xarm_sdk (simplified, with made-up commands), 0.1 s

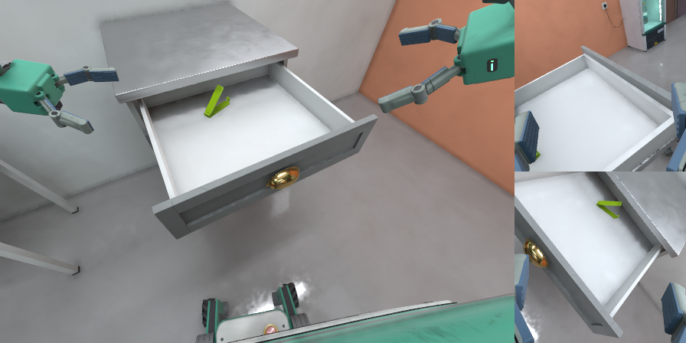R 399 -274 303, 62 54 -57, 77 -54 34, 116. L 482 197 251, -10 -97 -23, -99 12 -9, 116. Base. Camera 115 -14 466, 60 -10 -79, -17 -99 0
right.set_servo_cartesian([399.1, -274.3, 302.8, 149.4, -48.6, 79.1])
right.set_gripper_position(850)
left.set_servo_cartesian([482.2, 196.5, 251.5, -158.4, -75.8, -118.2])
left.set_gripper_position(850)
base.move(0.0, 0.0, 0.0)

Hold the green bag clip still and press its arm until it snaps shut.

right.set_servo_cartesian([418.7, -256.1, 274.1, 156.2, -47.8, 71.6])
right.set_gripper_position(557)
left.set_servo_cartesian([482.6, 196.7, 251.2, -158.2, -75.8, -118.4])
base.move(0.0, 0.1, 0.0)
